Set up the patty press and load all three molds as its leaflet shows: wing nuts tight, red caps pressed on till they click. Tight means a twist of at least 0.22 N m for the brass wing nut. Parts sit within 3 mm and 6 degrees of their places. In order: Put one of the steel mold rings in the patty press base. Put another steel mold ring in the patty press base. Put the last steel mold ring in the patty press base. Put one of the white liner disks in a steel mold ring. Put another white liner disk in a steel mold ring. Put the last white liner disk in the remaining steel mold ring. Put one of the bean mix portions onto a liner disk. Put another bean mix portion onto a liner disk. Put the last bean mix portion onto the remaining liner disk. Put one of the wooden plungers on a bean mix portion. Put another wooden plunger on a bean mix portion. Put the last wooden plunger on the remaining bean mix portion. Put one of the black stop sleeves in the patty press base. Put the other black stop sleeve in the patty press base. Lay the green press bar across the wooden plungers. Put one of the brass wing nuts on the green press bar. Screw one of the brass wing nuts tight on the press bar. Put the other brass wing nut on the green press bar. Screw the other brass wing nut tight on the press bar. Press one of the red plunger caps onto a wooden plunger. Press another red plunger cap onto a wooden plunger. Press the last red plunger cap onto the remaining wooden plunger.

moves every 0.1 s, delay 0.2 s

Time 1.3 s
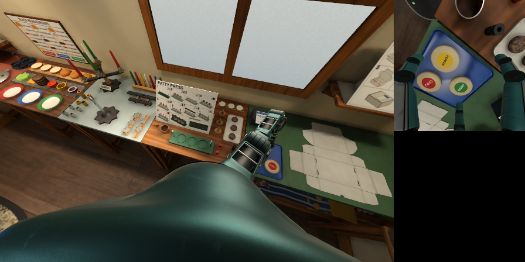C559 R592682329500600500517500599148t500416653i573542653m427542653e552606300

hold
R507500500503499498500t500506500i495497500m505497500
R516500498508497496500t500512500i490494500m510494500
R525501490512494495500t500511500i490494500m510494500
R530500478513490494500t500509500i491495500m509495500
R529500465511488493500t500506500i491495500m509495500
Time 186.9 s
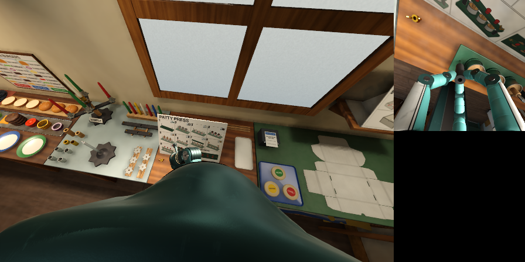C559 R479692304500600498598499479016t500484652i515509652m487508652e505644237

R500516500t501510495i486488491m512495494
Rt501509496i487489492m510496495
Rt501507497i491492495m507498497
Rt501506497i491492495m507498497
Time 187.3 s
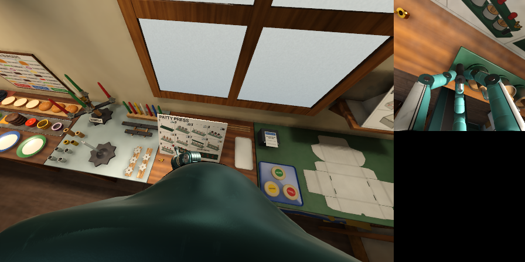C559 R479702304500600498598499479016t500485652i515509652m487507652e505644236

Rt501506497i491492495m506498497
Rt500503499i496496498m503499499
Rt500501500i500500499m501500500
Rt500499500i501500500m499500500
Rt500498500i501501500m499501500
Rt500498500i501501500m498501500
Rt500496500i503502500m496502500
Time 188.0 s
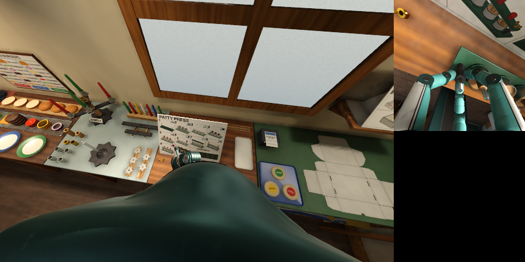C559 R479701304500600498598499479020t500482652i518510652m486508653e505644236

Rt500494500i506503500m493504500
Rt500494500i504503500
Ri502501500
hold
hold
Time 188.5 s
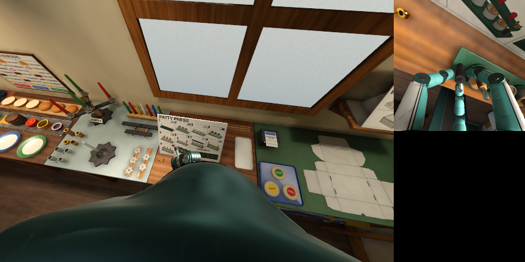C559 R479701304500600498598499479031t500477652i522513652m480511653e505644236

R500489500t500499500i501500500m498501499
R500477500t500493500i505503500m494504499
R499472501t500488500i510506500m489506500
R495472504t500487500i512507500m488507500
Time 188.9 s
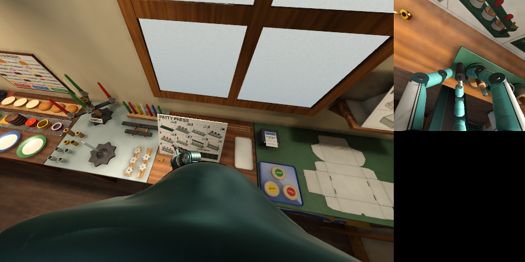C559 R479698304500600498598499479035t500474652i522513652m478513652e505644236

R484477512500498499500t500491500
R473483520500496499500
R465486526500496500500
R461486530501496500500
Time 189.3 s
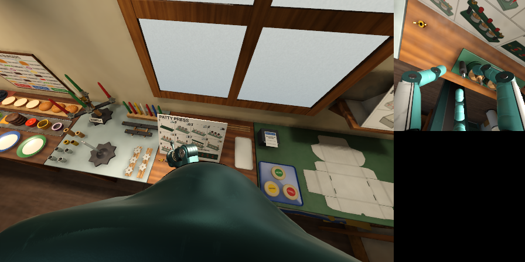C559 R472686309501600498598498482063t500460652i535520652m466520652e504645245

R459486531501496499500
R459486529501496500500
R459486529501496500500
R459486529501496500500
